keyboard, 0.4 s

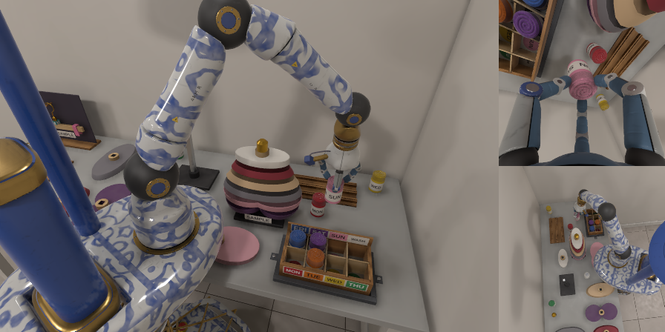R 237 533 641, 6 98 20, 30 -21 93, 40, tips 0 -26 146, 26 14 146, -24 14 146. Base. Camera 740, -1 60 80, 100 2 0

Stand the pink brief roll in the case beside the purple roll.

> a4 f11 s90 x14
